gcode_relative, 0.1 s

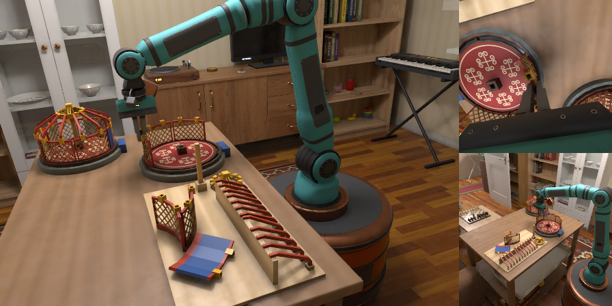R 571 -420 116, 0 0 -100, 76 -65 0, 7. Base. Camera 1317 313 489, -80 -45 -40, -47 88 -6

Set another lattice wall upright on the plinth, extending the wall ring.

G91 G1 X0.2 Y0.1 Z-3.3 A0.0 B0.0 C0.0 S0.0
